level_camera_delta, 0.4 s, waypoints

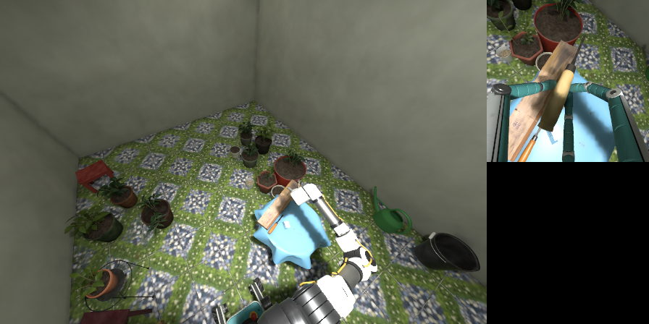R 372 1024 557, 27 82 50, 77 13 -62, 16, tips 0 -28 198, 9 4 200, -5 4 199. Base. Head -28 50. Camera 1732, 0 77 64, 100 0 0

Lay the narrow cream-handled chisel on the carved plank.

R438653520500500500485t500510498i494491497m505493497 B500500500
